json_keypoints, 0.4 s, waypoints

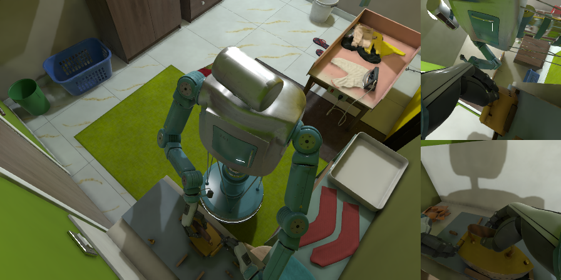R 465 50 161, 12 65 -75, 98 -20 -2, 22, tips 16 26 124, 24 65 125, 6 62 124. L 447 158 90, 0 -80 -60, 55 50 -67, 2, tips 17 -40 124, 24 -53 125, 7 -61 126. Base. Camera 621 179 1274, -42 -25 -87, -52 86 1
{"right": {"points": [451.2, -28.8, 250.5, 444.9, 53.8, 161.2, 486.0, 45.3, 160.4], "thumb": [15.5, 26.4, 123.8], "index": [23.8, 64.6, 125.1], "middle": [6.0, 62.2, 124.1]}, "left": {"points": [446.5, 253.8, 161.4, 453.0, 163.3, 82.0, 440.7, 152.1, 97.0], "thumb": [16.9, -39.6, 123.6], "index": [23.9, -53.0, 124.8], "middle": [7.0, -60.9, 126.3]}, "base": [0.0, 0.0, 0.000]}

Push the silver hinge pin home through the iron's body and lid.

{"right": {"points": [452.5, -27.5, 249.1, 443.2, 55.5, 159.7, 489.1, 46.3, 158.7], "thumb": [15.3, 23.7, 123.9], "index": [24.0, 67.2, 125.4], "middle": [6.0, 65.7, 124.6]}, "left": {"points": [447.3, 253.6, 160.4, 455.4, 164.5, 79.3, 440.5, 150.6, 97.7], "thumb": [17.1, -37.0, 123.9], "index": [24.1, -57.1, 125.2], "middle": [7.1, -64.4, 126.4]}, "base": [-0.1, 0.1, 0.000]}
